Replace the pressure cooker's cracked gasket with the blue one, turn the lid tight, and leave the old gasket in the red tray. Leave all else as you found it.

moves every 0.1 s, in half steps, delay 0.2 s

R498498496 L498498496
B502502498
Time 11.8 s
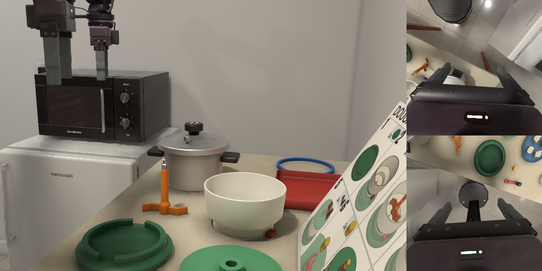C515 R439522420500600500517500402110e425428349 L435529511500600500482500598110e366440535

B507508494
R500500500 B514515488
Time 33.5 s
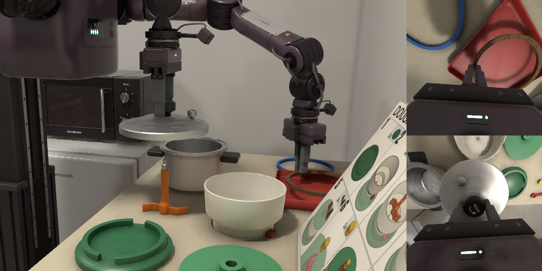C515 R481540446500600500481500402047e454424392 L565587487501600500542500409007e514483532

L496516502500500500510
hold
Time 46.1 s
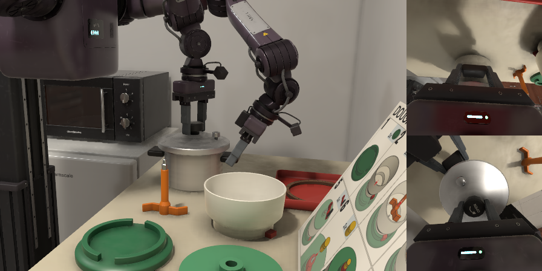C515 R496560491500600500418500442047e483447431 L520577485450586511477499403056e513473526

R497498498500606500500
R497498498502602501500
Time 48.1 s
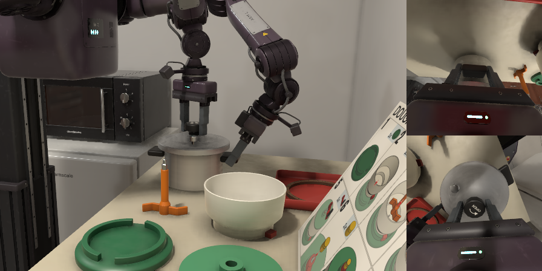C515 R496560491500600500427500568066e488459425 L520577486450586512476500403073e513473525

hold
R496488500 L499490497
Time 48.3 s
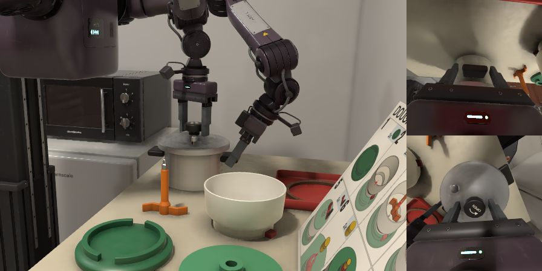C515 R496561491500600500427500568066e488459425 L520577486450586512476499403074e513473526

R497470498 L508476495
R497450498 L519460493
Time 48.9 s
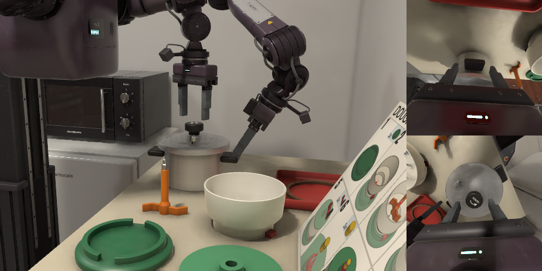C515 R496547491500600500427500568066e485452422 L526566484450586511476499403074e511467522

R497464501e483464501 L512472496e488478471
R496478500e488478500 L506482499
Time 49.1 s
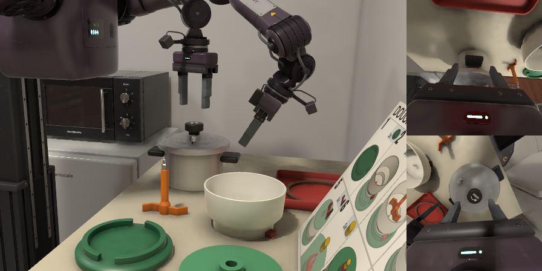C515 R496541491500600500427500568066e483447422 L528561483450586511476499403074e510463519

R497490498
hold
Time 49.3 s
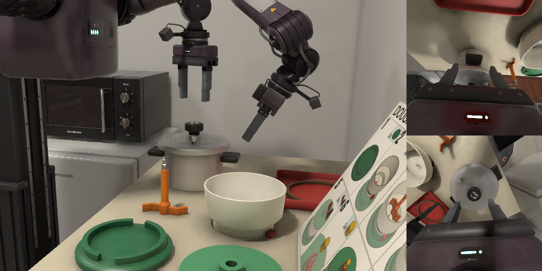C515 R496538491500600500427500568066e482444422 L529559483450586511476499403074e509462518

hold
hold
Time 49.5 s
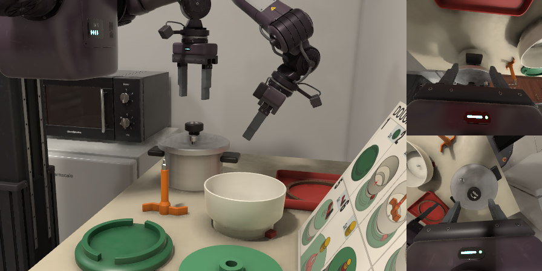C515 R496538491500600500427500568066e482444422 L529559483450586512476499403074e509462518

hold
hold
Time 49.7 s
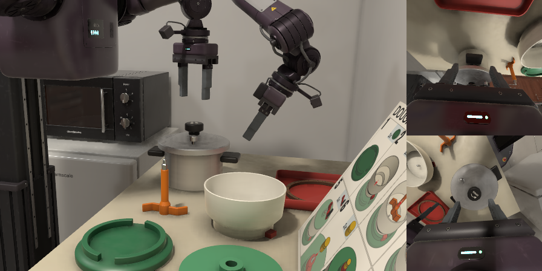C515 R496538491500600500427500568066e482444422 L529559483450586512476499403074e509462518

L493500503
hold
hold
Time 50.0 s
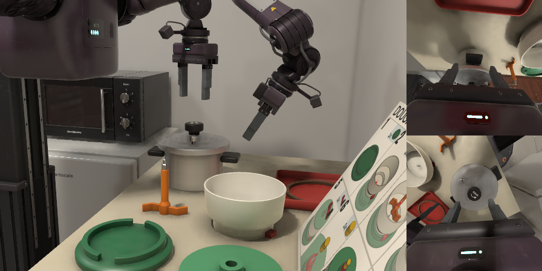C515 R496538491500600500427500568066e482444422 L529559483450586512476499403074e509462518

hold
hold
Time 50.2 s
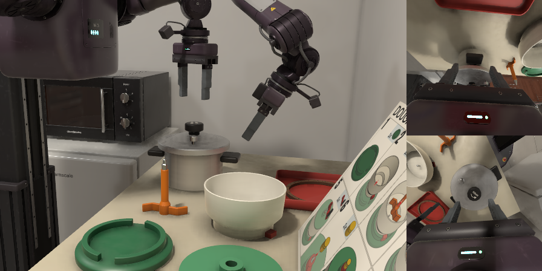C515 R496538491500600500427500568066e482444422 L529559483450586512476499403074e510462518

hold
hold
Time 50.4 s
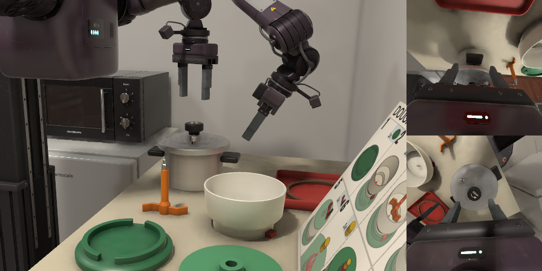C515 R496538491500600500427500568066e482444422 L529559483450586512476499403074e510462518

hold
hold
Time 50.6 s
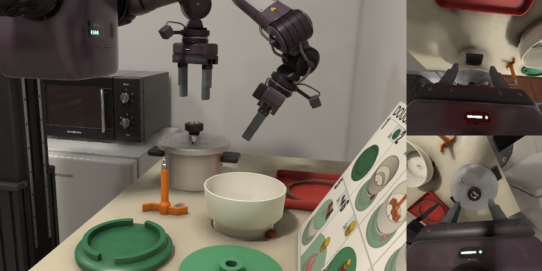C515 R496538491500600500427500568066e482444422 L529559483450586512476499403074e510462518

hold
hold
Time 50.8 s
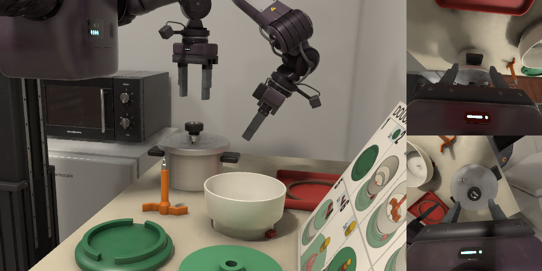C515 R496538491500600500427500568066e482444422 L529559483450586512476499403074e510462518

done
